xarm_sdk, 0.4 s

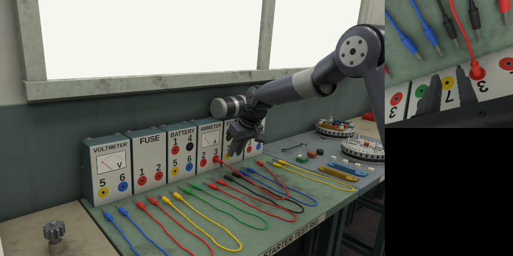R 674 -1 75, 42 4 -91, -11 99 0, 24. Base. Camera -78 557 423, 85 -44 -28, -45 -89 3
arm.set_servo_cartesian([674.3, -1.1, 74.7, -179.7, 24.7, -173.5])
arm.set_gripper_position(187)
base.move(0.0, 0.0, 0.0)

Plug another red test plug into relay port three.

arm.set_servo_cartesian([668.5, -91.1, 69.6, -179.9, 25.4, -182.9])
